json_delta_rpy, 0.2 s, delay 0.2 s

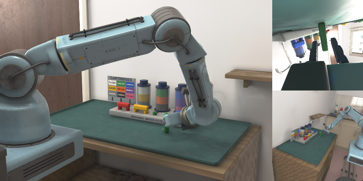R 568 -213 57, 46 78 -42, -87 50 -1, 33. Base. Camera -559 -722 445, 84 50 -22, 51 -86 0

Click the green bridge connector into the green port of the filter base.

{"arm": {"position": {"x": 1.6, "y": 9.4, "z": -3.3}}}
